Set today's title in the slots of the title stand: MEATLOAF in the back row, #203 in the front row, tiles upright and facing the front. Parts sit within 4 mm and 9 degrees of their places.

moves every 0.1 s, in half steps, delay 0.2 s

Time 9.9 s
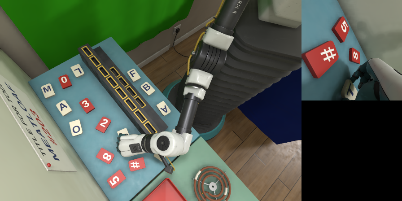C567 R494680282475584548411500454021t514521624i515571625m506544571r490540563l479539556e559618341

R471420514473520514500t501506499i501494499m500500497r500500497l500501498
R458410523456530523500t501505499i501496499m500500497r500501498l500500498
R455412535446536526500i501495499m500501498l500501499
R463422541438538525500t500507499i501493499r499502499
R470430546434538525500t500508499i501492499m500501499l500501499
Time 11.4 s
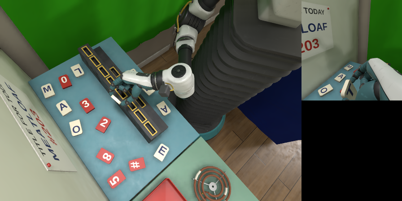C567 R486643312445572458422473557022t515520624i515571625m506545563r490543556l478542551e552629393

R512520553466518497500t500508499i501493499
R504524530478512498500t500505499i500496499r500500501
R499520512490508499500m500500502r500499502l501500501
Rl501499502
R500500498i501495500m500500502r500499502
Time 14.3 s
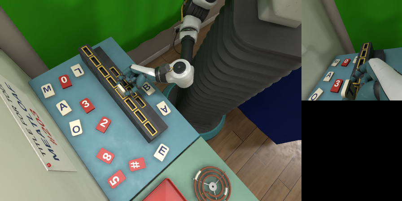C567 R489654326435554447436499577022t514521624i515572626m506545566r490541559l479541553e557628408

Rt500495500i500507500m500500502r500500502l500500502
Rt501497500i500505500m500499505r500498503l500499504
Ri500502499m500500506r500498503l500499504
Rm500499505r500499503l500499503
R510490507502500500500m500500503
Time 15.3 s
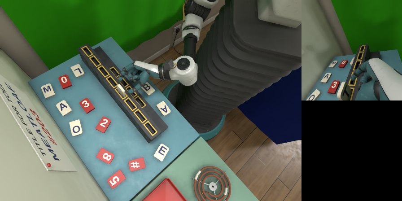C567 R492651329435555448437499578031t515515624i515578625m506544573r490540564l478539559e559628409

R564502400512504453500
R564498393509494457500
R564492391507486464500
R564490391504482468500
R564488393504478472500
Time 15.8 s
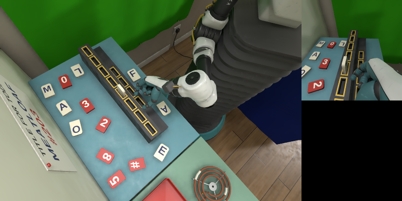C567 R508652312456581463448511585031t515515624i515578625m506544574r490540566l478539560e569633380

R564490393506474476500
R564496395509468483500
R564508397515462487500
R556532416521460494500
R544560443528462500500
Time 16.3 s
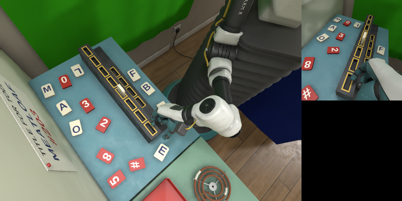C567 R524651285483591462436519574031t515515624i515578625m506544574r490540566l478539560e577627354

R526578478530468504500
R512582503528476506500
R501570516519486507500
R499554518512494505500
R499532512504498502500
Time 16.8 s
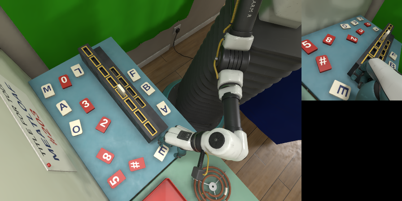C567 R533666273493598480417505555031t515515624i515578625m506544574r490540566l478539560e582623345

hold
hold
hold
hold
hold
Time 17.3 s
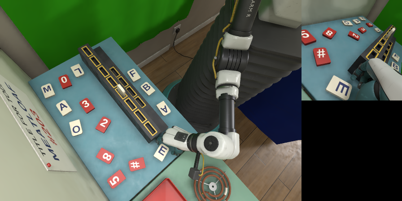C567 R533674275491599485415500553031t515515624i515578625m506544574r490540566l478539560e582623346

hold
R502496502
R502496504
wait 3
R500512502500498502500
R500524502
R500528502
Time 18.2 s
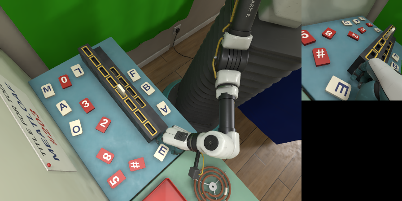C567 R533674276491599485415500553031t515515624i515578625m506544574r490540566l478539560e582624346

R502518500
R502510500
hold
hold
hold
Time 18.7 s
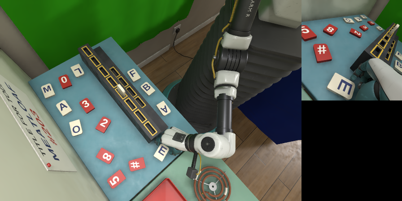C567 R533679276491598485415500552031t515515624i515578625m506544574r490540566l478539560e581624346

Rt500505500i500495500
hold
hold
Rt500504500i500496500
hold
R502498500t500499500i500501500
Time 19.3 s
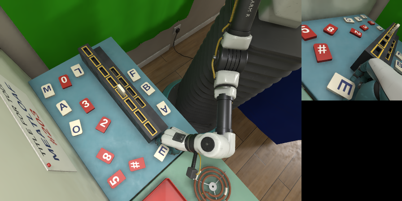C567 R533680276491598485415500552024t515520624i515574625m506544574r490540566l478539560e581624346

Rt501503500i501497500l501500499
Rt501508499i501492499m500500497r500500497l501500498
Rt501511498i501489498l501500497
Rm500500497r500500497
R502482500t500512498i501488498m500500497r500500497l500500498
R500456496498498502500m500500497l500500498
R493426485493492508500m500500497r500500497l500500498
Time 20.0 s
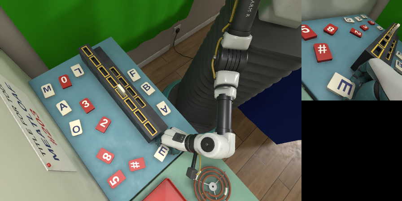C567 R533680276491598485415500552021t515522624i515572625m506544570r490540562l479539557e581623346

R480402470485484517500t501511498m500500497r500500497l501501498
R460390467482476529500
R444388478485470539500m500500497r499501498l500501498
R430396499492466548500
R420404518502462558500
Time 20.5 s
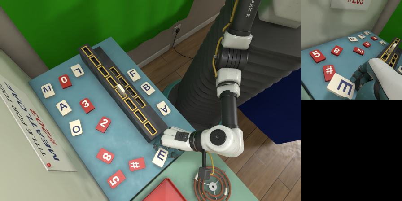C567 R527659270480595474409492542021t515522624i515572625m507544566r491540559l479540553e582624347

R421422536511460563500m500501498r500501499l500501498
R428436549521460566500
R438450555529462564500
R450460556535464563500r500501499
R462470553542464561500
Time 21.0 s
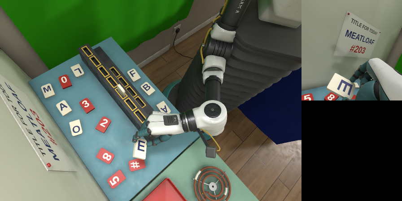C567 R506639276447579469416446509021t515522624i515572625m507545563r490542557l478542551e575630362

R472478550544464559500
R482486547546464558500
R491492543546464554500
R499498538548462552500
R505502535548462550500
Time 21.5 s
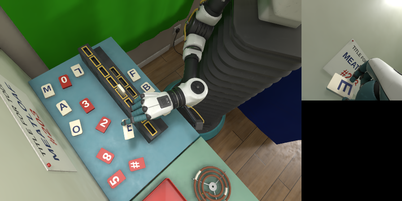C567 R497632289421555474456419462021t515522624i515572625m507545562r490543556l478542551e560632387

R514508531550462550500
R520514530551462548500
R524520528551460548500
R528526528551458546500
R530532528549456546500
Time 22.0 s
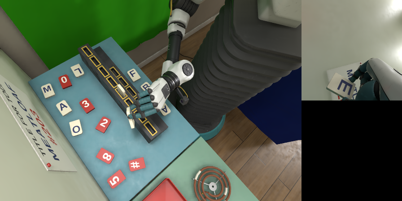C567 R499634297412532465508437423021t515522624i515572625m507545562r490543556l478542551e544623410

R534536529549456544500
R532538524545458539500
R529536520539462535500
R519534513530470526500
R508528505521480518500
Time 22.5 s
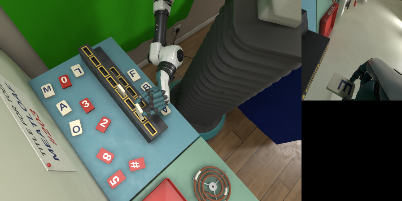C567 R507642303420518443554483418021t515522624i515572625m507545562r490543556l478542551e528607422

R502518498511490509500
R500508496
hold
hold
hold
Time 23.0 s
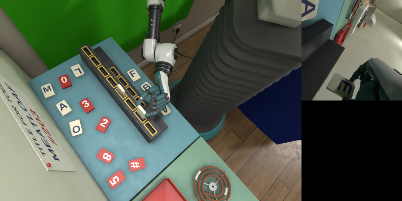C567 R509648304425517436565500424021t515522624i515572625m507545562r490543556l478542551e522601423

hold
hold
R502498496
hold
R502498496
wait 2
R502502498502498500500
R500510498504498502500
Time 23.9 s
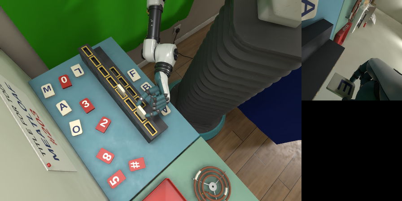C567 R509648304425517436565500424021t515522624i515572625m507545562r490543556l478542551e522601422

R500516498504498502500
R502520498
R502520498
R502518498
R502510498
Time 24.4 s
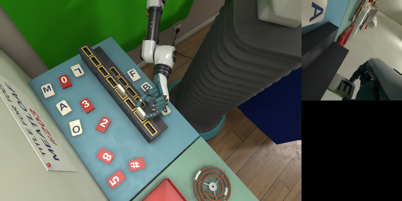C567 R509651304426518435566502425021t515522624i515572625m507545562r490543556l478542551e523602422

R502504498
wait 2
R502500498t500509498i501492498
Rt500503500i500497500
Rt500499500i500501500
Rt501497500i501503500
Rt501495500i501505500
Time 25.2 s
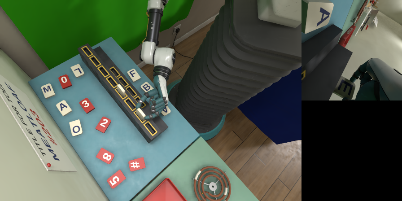C567 R509654304426518435566502425023t514521624i514573625m507545562r490543556l478542551e524604421

Rt501495500i500505500m500499505r500500503l500498504
Ri500503500m500499506r500499504l500499503
Rt500499500m500500507r500498507l501498505
R504494498m500500506l500499503
R513482509500502498500m500500505r500500503
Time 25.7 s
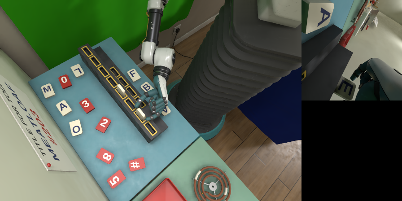C567 R509654304426518435566502425030t515515624i515578625m507544567r490542559l478540553e524604421

R523468516496504494500r500500502l500500502
R514446507487516485500m500500502r500500502
R491430491476528472500l501500502
R461426481471540464500r500500501
R440436477469544460500l500500502
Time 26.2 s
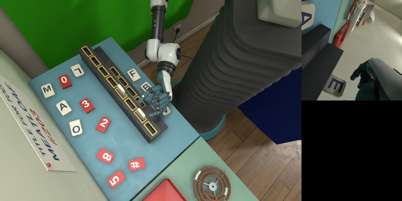C567 R511647306423520440560493421030t515515624i515578625m507544574r490541565l478539558e525603424

R423452478471548456500l500500501
R413464479473550454500
R409482483478552452500
R407498485480552452500
R407514485484550451500
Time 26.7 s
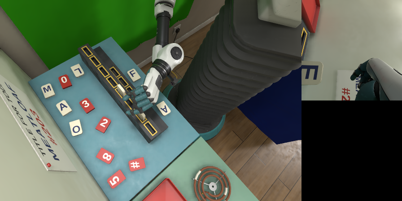C567 R495636303415537462523460411030t515515624i515578625m507544574r490541566l478539559e528609420

R411526485488548449500
R413536483490548447500
R419546482492548445500
R423552478494546441500
R430556477497544440500
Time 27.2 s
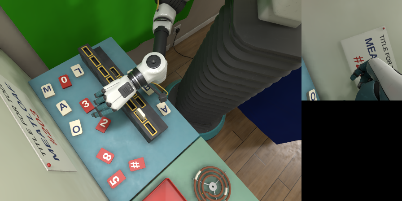C567 R471643300431572491460452421030t515515624i515578625m507544574r490541566l479539559e530616404

R436558477497544438500
R445560480499542436500
R455556485499540438500
R465552491500536444500
R476546498501528458500
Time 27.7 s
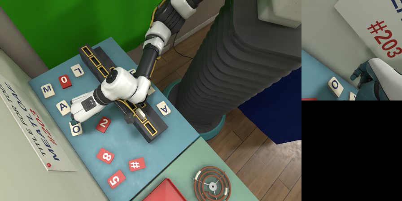C567 R456660296478597506417485446030t515515624i515578625m507544574r490541566l479539559e527616380

R486540503500520468500
R496534506499512482500
R500524504501508492500
R502512504
hold
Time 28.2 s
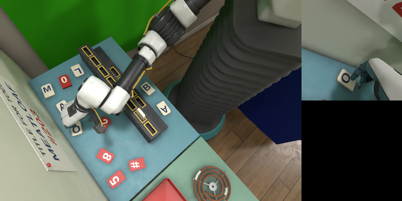C567 R453671296509599508408512462030t515515624i515578625m507544574r490541566l479539559e524610363

R502496502
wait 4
R502494502
R502494504
hold
hold
hold
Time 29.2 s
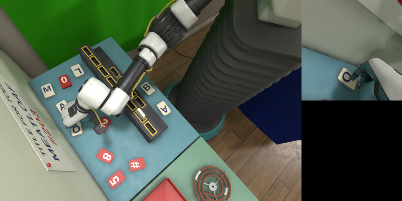C567 R453672296510599508408512463030t515515624i515578625m507544574r490541566l479539559e525610361

R502510500
R500524500498498498500
R502526500
R502516502
hold
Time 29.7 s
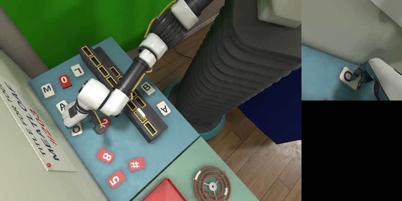C567 R452676296510599507408512463030t515515624i515578625m507544574r490541566l479539559e525610360

R508502503
R516502507
R525502510
R533504515
R533504515
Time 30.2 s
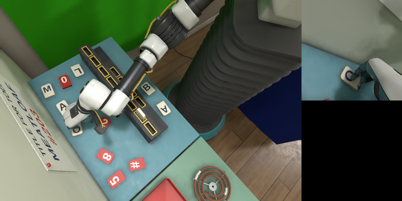C567 R453677296510599507408512462031t515515624i515579625m507544574r490541566l479539559e526611360

R525502512
R514500507
R500490502
R490480495i500498501
R481480483498500506500i500499500
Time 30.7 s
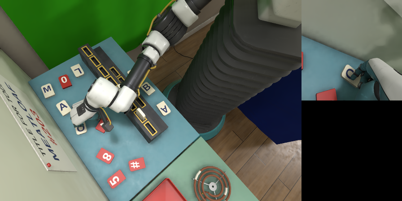C567 R458677298510599507408512462031t515515624i515579625m507544574r490541566l479539559e526614367

R478486472495500512500
R476494466495502516500
R476496468495502516500i500501500
R486496479495500512500
hold
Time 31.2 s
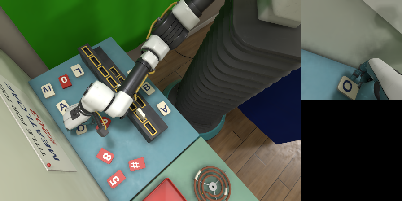C567 R452674292503600504407504463030t515515624i515578625m507544574r490541566l479539559e527612361

R500496502
R502496504
hold
hold
R504510502
R504522502502502502500
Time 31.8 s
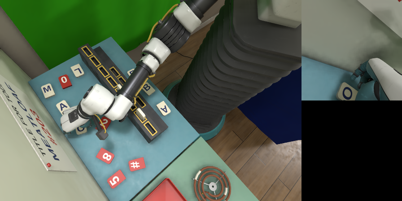C567 R450674290499600503407500463030t515515624i515578625m507544574r490541566l479539559e528611357

R504524502
R502516500
R502508500
R504504502
hold
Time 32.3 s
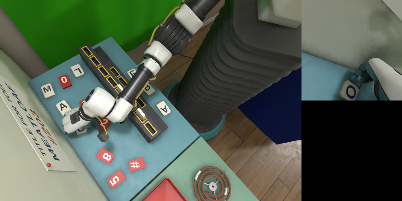C567 R450679290499600504407500463030t515515624i515578625m507544574r490541566l479539559e529610354

hold
hold
Rt500499500
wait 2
Rt500505500i500495500
hold
Rt500505500i500495500
Rt500505500i500495500
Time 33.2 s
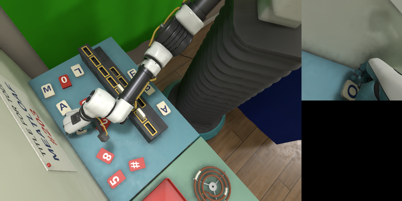C567 R450680290498600503407500463028t515517625i515576625m507544574r490541566l479539559e529610353

Ri500495500
R504498502t500501500i500497500
Rt500504499i500495499
Rt500509498i501491498m500500497r500500498l500500498
Rt501512497i502488497r500500497l501500497
Rt501512498m500500497
R502488502t501512498m500500497r500500497l501501497
R504474502i501489498m500500497r500500497
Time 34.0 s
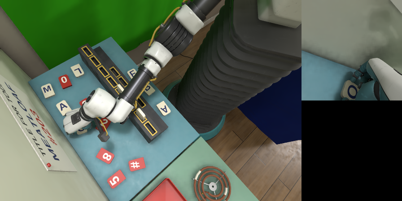C567 R450680291498600503407500464021t515521624i515571625m507544572r490541564l479539558e529610354

R490462521500496500500m500500497l500500498
R474460556498488500500m500500497r500500497l500500498
R462464579494478500500
R464468582488468501500i501488498m500500497r500501497l500501498
R481470561480462500500
